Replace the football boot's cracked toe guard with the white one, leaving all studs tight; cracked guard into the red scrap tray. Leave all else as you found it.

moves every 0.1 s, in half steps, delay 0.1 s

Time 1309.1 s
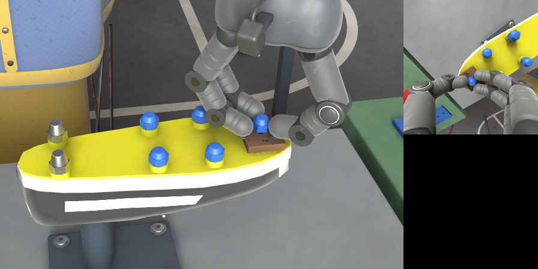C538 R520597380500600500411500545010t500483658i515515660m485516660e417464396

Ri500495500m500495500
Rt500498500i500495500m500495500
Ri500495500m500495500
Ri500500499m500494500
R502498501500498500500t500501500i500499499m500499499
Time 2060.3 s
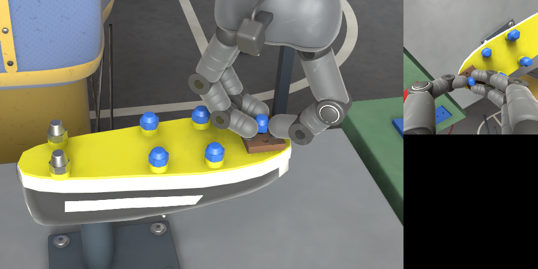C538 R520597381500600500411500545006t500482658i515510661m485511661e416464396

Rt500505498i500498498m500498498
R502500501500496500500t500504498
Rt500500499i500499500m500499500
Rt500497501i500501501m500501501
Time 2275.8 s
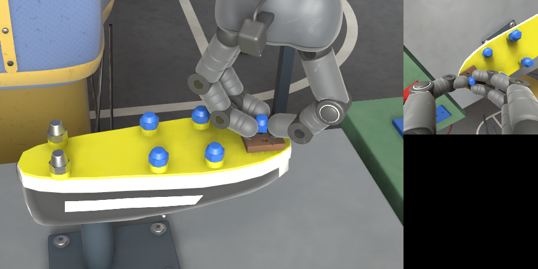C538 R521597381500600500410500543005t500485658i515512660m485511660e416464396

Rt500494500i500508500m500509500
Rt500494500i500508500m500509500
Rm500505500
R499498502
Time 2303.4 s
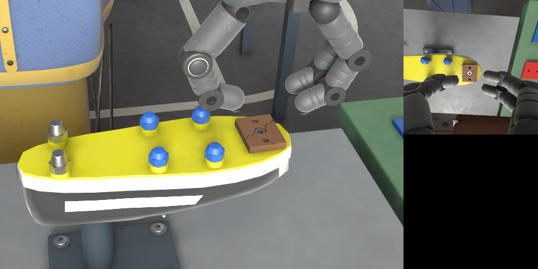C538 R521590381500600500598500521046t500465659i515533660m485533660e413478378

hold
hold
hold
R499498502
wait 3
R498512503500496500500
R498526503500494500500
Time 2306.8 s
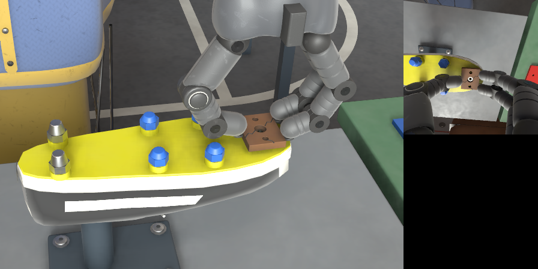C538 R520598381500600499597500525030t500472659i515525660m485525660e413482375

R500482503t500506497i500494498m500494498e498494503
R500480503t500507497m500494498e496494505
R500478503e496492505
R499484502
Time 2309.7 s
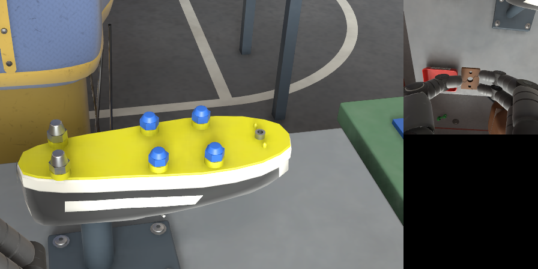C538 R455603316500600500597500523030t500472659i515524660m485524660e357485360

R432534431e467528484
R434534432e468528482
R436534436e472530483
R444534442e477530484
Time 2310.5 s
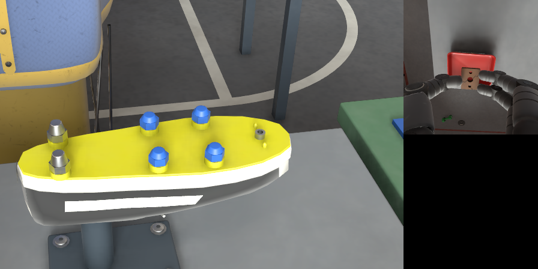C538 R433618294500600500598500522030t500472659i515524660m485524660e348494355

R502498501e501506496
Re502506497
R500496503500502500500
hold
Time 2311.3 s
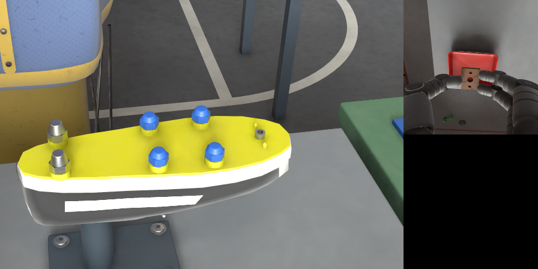C538 R432619293500600500598500521030t500472659i515524660m485524660e347495355

hold
hold
R503496502
hold
R503496502
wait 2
R503514505
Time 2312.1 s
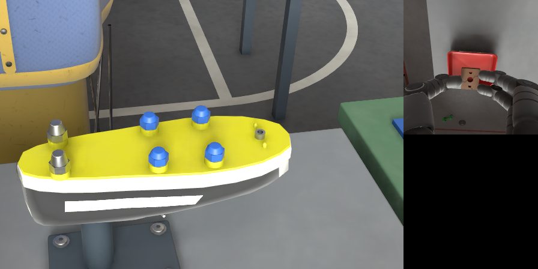C538 R433619293500600500598500521030t500472659i515524660m485524660e348495355

R507534508
R508550506
R506552505e507532482
R502550504
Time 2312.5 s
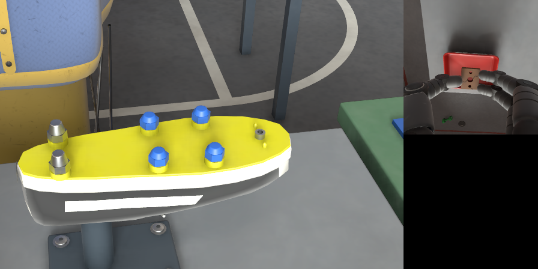C538 R434627294500600500598500521030t500472659i515524660m485524660e349500352

R502544504e496544479
R500534503e489548478
R502522501e491540483
R502508501
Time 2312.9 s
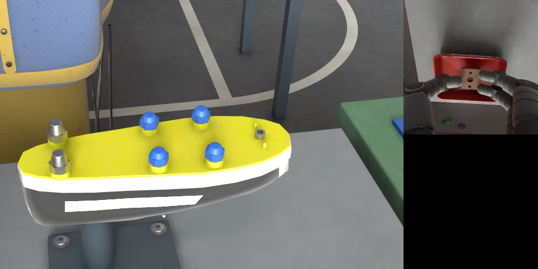C538 R434635294500600500598500521030t500472659i515524660m485524660e348506349

Rt500507496i500495499
hold
hold
Rt500505498i500496499m500495498
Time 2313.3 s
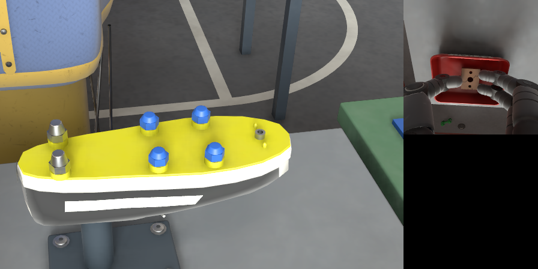C538 R434636294500600500598500521030t500472658i515525661m485525661e347508348

Rt500502499i500499499m500498499
Rt500499500i500501500m500501500
R500498503t500497500i500502500m500502500
Rt500496500i500503500m500503500
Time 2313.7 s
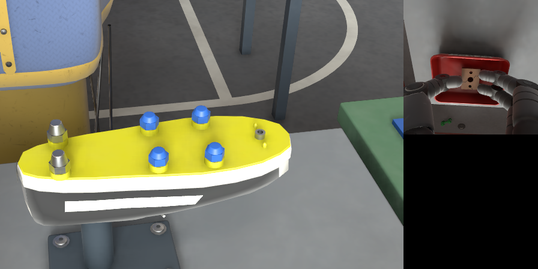C538 R434637294500600500598500521031t500472658i515525661m485525661e347508348

Rt500498500
Ri500502499
Rt500501500m500501499
R502492501
R502474504
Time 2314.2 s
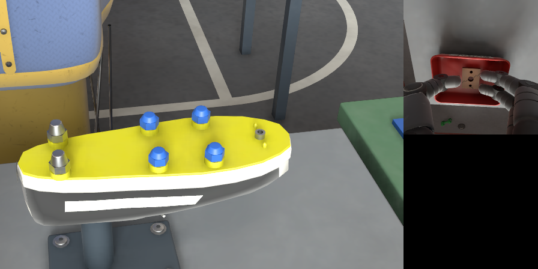C538 R434636294500600500598500521036t500470658i515528660m485528660e347508348

R500452513
R499438540
R495440570t500496500i500504500m500504500
R495460593t500495500i500505500m500506500e464470520
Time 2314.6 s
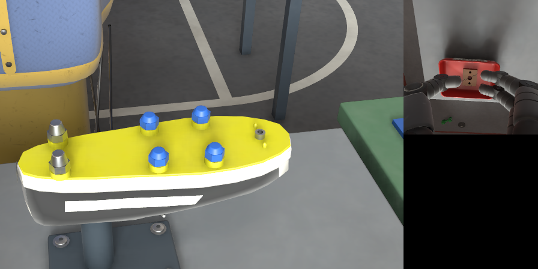C538 R433627299500600500598500521036t500470658i515528660m485528660e344504350

R495484606m500505500e464480517
R496496612e466490511
R494498613e467494509
R493496615e470492509
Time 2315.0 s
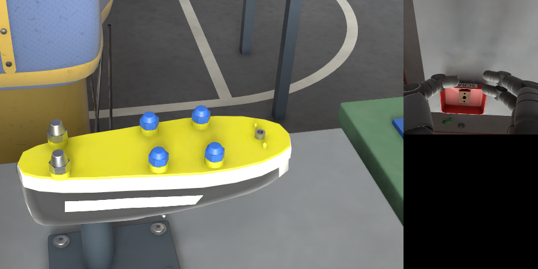C538 R432624321500600499598500521046t500465658i515533660m485533660e336498355

R493496615e475494509
R493496615e478494508
R494498613e484494508
R496498612e489494507
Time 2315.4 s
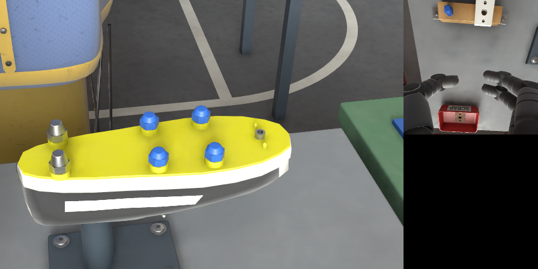C538 R430623348500600499598500521046t500465658i515533660m485534660e330495358

R496496614e493494505
R494498610e498494503
R494502600e502496501
R497510574e505504497
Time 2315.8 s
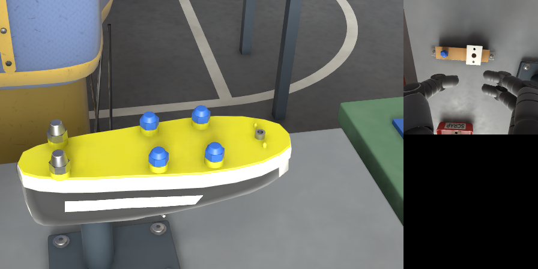C538 R429623370500600499598500521046t500465658i515533660m485534660e331492359

R500516546
R501512521
R503504510
hold
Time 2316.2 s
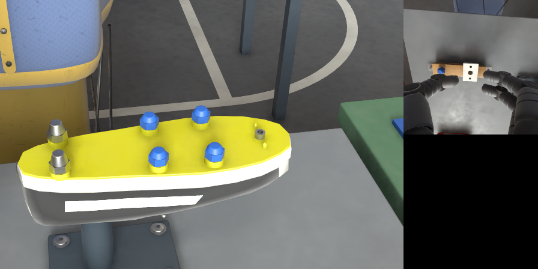C538 R429626376500600499598500521046t500465658i515533660m485534660e332493358

hold
hold
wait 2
R500512503
R499526504
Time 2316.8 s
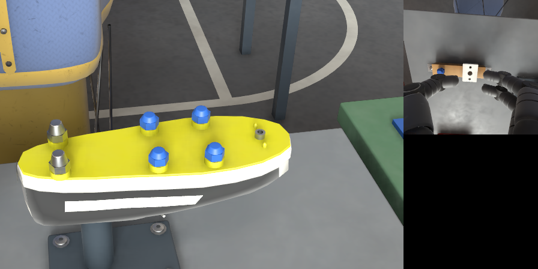C538 R429626376500600500598500521046t500465658i515533660m485534660e332493358

R502534504
R502530504
R502522504
R500512503
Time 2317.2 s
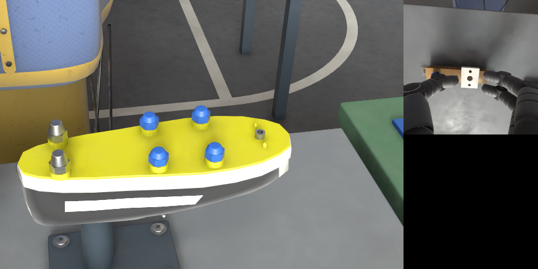C538 R429633377500600500598500521046t500465658i515533660m485534660e335499354

R502506501e500504497
hold
hold
hold
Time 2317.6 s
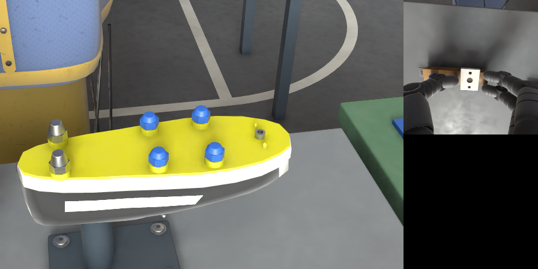C538 R429634377500600500598500521046t500465658i515533660m485534660e335499354

Rt500503500i500495500m500495500
hold
Rt500504500i500495500m500495500
Rt500505500i500495500m500495500
Rt500505500i500495500m500495500
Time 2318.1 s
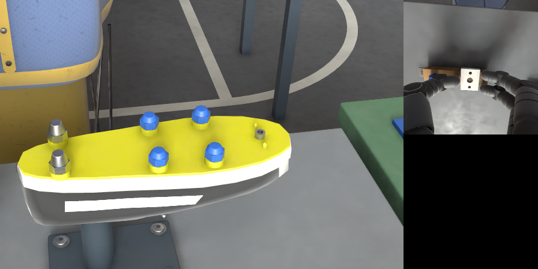C538 R429634377500600500598500521037t500469658i515528660m485529660e335499354

Ri500495500m500495500
Rt500498500i500499500m500495500
Rt500500499i500499499m500499499
Rt500502499i500498499m500499499
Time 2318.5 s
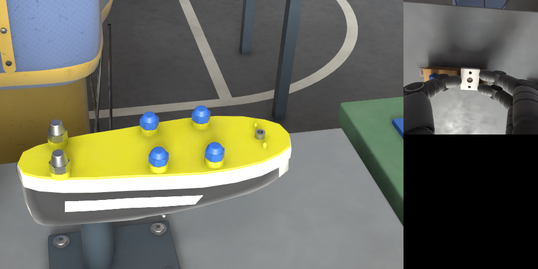C538 R429634377500600500598500521032t500470658i515525660m485524660e335499354

Rt500503499
Rt500504499i500497499m500498499
hold
Rm500498500
R500496503
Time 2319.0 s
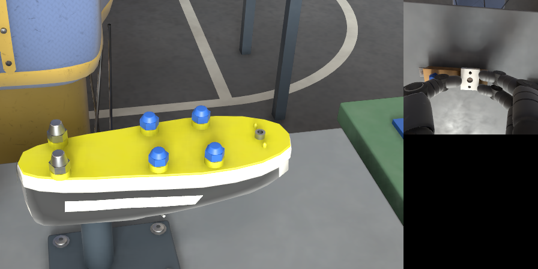C538 R429634377500600500598500521031t500471658i515524660m485524659e335499354

Rt500504499m500498500
R502494501t500505498i500496499m500497499
R503494502
R503492502t500506498i500495499m500495499
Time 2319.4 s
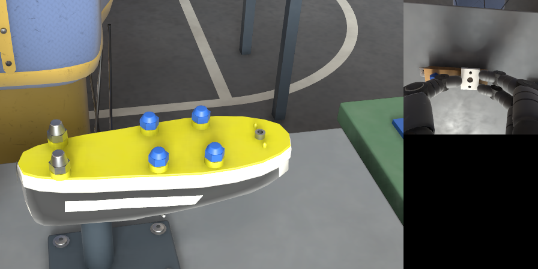C538 R429633377500600500598500521030t500472658i515524660m485524660e335498355

R500488503
R502484501t500507497i500494498m500494498
R502480501
R502478504
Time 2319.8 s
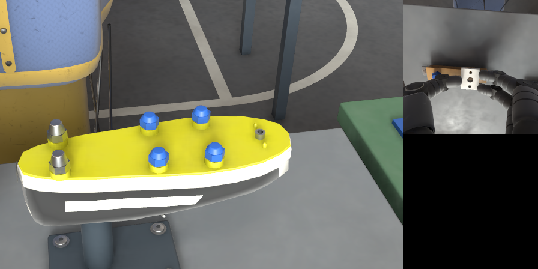C538 R428631376500600500598500521030t500472659i515524661m485524661e334497356

R502480504
hold
R502496501
R502498501
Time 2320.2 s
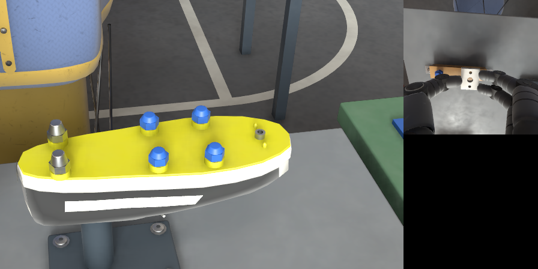C538 R429628377500600500598500521030t500472659i515524661m485524661e333495357

hold
hold
R505474504
R508446503e487468523
R513418503e484450536
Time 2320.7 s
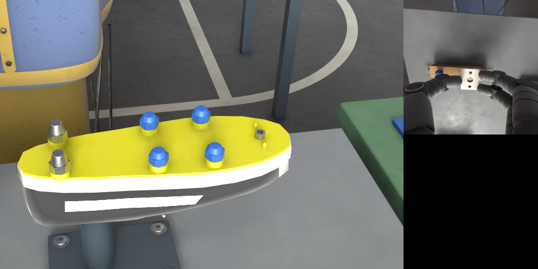C538 R429625377500600500598500521030t500472659i515524661m485524661e332492359

R518400504e483444540
R520392503e485444544
R523390503e488446544
R529392505e496448543
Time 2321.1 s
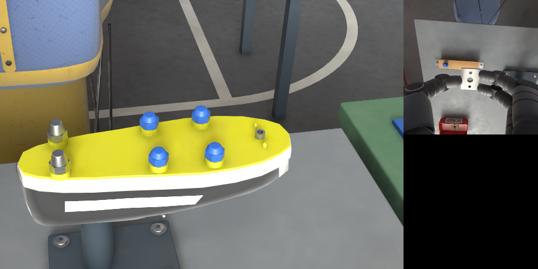C538 R432607377500600499598500521030t500472659i515524661m485524661e330482366

R540398504e513450538
R569434506e553466517
R596470508e588482496
R613492508500502500500e607494488
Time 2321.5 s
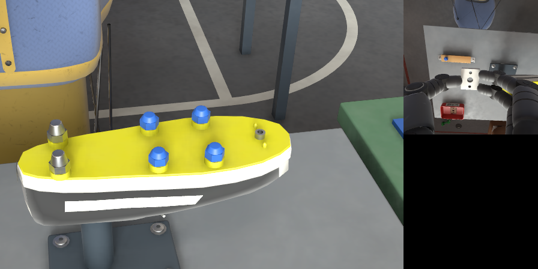C538 R441587378500600500598500521030t500472659i515524661m485524661e335471374

R615498510e608498489
R611498512e605500494
R611496512e605502497
R614498511e607506501
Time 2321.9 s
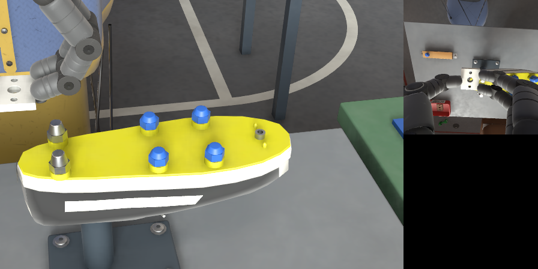C538 R467586379500600500598500520030t500472659i515524661m485524661e364470372

R612498510e603508505
R612500510e603510508
R612500510e602512513
R612502510e604516517
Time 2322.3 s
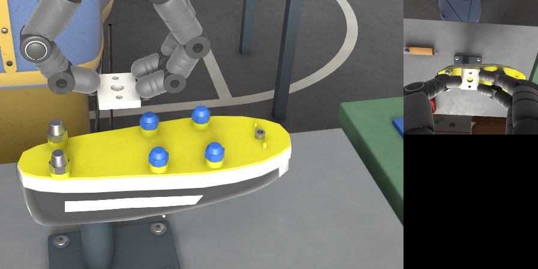C538 R488586380499600500598501520030t500472659i515524661m485524661e382470374

R612506510498502499500e603518518
R605516509e599524517
R593528508e587530513
R559536506e556530501
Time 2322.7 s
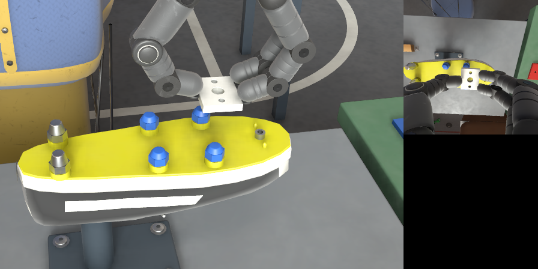C538 R512588382499600500598501519030t500472659i515524661m485524661e404473379

R526534503e527526491
R504522501e506516487
R499508502
hold
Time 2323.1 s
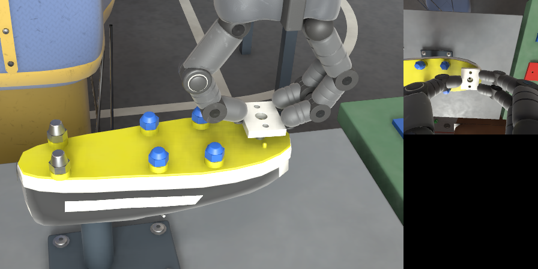C538 R520595382499600500598501519030t500472659i515524661m485524661e413478379

hold
hold
hold
hold
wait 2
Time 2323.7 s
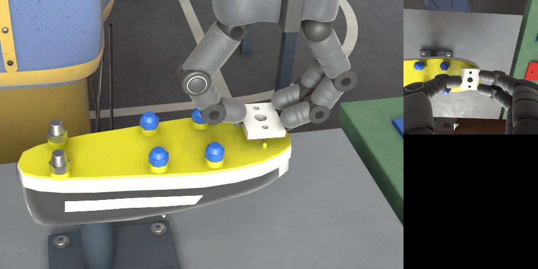C538 R520595382500600499598500520030t500472659i515524661m485524661e413478378

hold
hold
R499500502
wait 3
R500498500
R500500497
hold
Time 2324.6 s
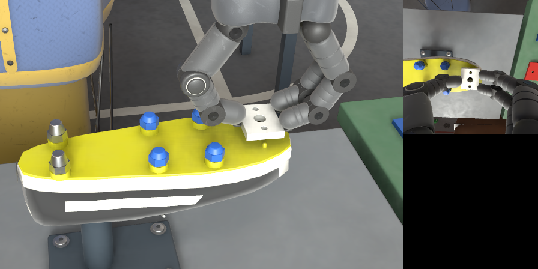C538 R520595382500600499598500520030t500472659i515524661m485524661e413478378

R500500500
R500502500
R500504500
R500504503
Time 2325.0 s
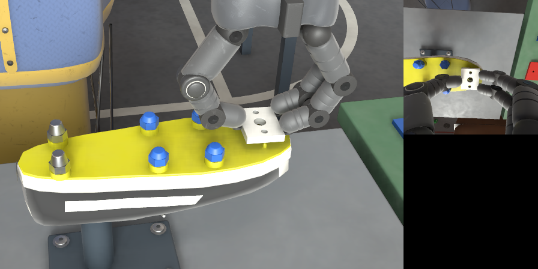C538 R520596381500600499598500519030t500472659i515524661m485524661e413479378

R500502503
R500502503
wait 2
R499498502
R500494503
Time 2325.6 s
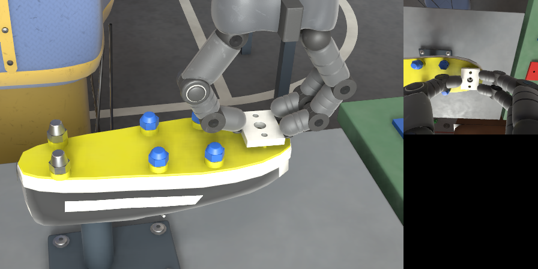C538 R520597381500600499598500519030t500472659i515524660m485524661e413479377

R500492503
hold
R502498501
R502502501
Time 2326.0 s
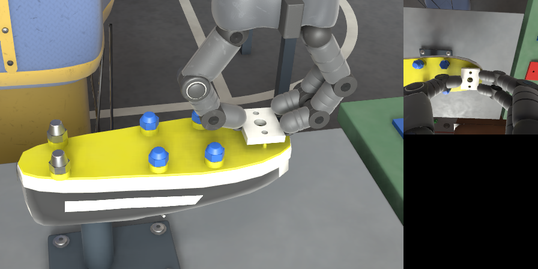C538 R520596381500600499598500519030t500472659i515524660m485524661e413479378

R500504503
hold
R500502503
hold
hold
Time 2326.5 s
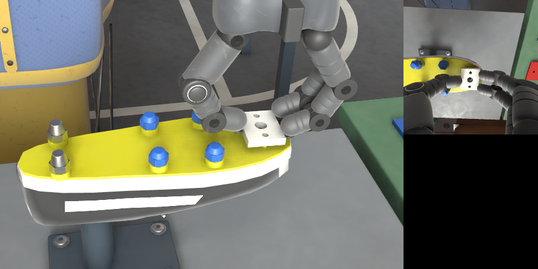C538 R520597381500600499598500519030t500472659i515524660m485524660e413479377

R500498503
R499492502
hold
hold
hold
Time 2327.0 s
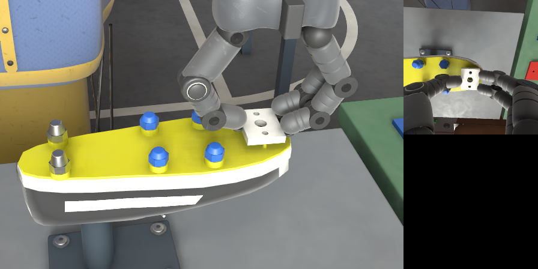C538 R520596381500600499598500519030t500472659i515524660m485524661e413479378

R500500503
R500504503
R500504503
R500502503
R500502503
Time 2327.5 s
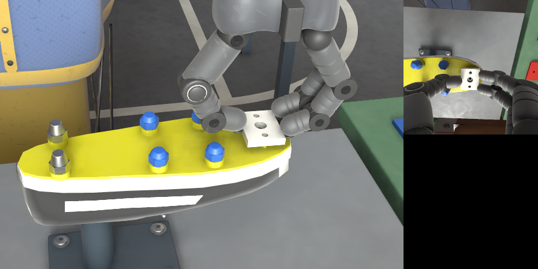C538 R520597381500600499598500519030t500472659i515524660m485524660e413479377

hold
hold
R499498502
R499492502
R502492501
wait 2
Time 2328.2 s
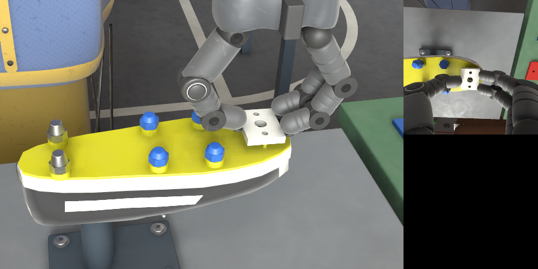C538 R520596381500600499598500519030t500472659i515524660m485524661e413479378

R500500503
R500504503
hold
R499502502
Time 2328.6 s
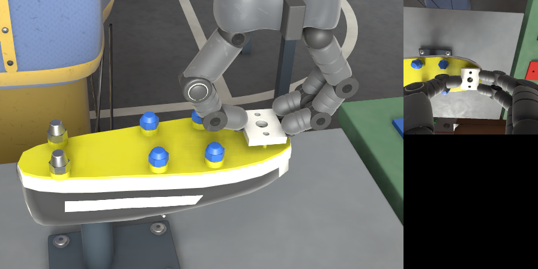C538 R520597381500600499598500520030t500472659i515524660m485524661e413480377

R499502502
hold
hold
hold
